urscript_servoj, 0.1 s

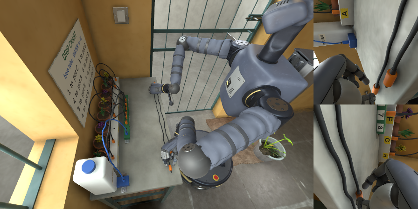R joints 83 25 -125 107 20 -92 68, 539 -192 18, 26 -73 -64, 94 33 0, 8, tips 15 30 124, 15 64 125, 6 43 74, -10 40 66, -22 39 60. L joints 85 39 -132 126 39 -115 100, 370 331 28, -23 74 -64, -95 -30 0, 9, tips 15 -30 125, 15 -64 126, 6 -43 74, -10 -40 66, -22 -39 60. Torso joints 657. Base. Camera 445 585 751, 5 -66 -75, -99 -14 6
servoj([1.4571, 0.4330, -2.1824, 1.8650, 0.3458, -1.6036, 1.1849]) # right
rq_move(233) # right
set_thumb([0.015, 0.030, 0.124]) # right
set_index([0.015, 0.064, 0.125]) # right
set_middle([0.006, 0.043, 0.074]) # right
set_ring([-0.010, 0.040, 0.066]) # right
set_little([-0.022, 0.039, 0.060]) # right
servoj([1.4822, 0.6776, -2.3099, 2.1927, 0.6793, -2.0013, 1.7413]) # left
rq_move(232) # left
set_thumb([0.015, -0.030, 0.125]) # left
set_index([0.015, -0.064, 0.126]) # left
set_middle([0.006, -0.043, 0.074]) # left
set_ring([-0.010, -0.040, 0.066]) # left
set_little([-0.022, -0.039, 0.060]) # left
set_torso([0.657])
set_base([0.000, 0.000, 0.0000])

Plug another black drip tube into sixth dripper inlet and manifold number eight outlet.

servoj([1.4497, 0.4276, -2.1813, 1.8505, 0.3432, -1.5964, 1.1848]) # right
set_thumb([0.016, 0.030, 0.125]) # right
set_little([-0.021, 0.039, 0.060]) # right
servoj([1.4623, 0.6700, -2.3125, 2.1731, 0.6672, -1.9930, 1.7466]) # left
set_middle([0.006, -0.044, 0.074]) # left
set_little([-0.021, -0.039, 0.060]) # left
set_base([0.000, 0.000, 0.0001])
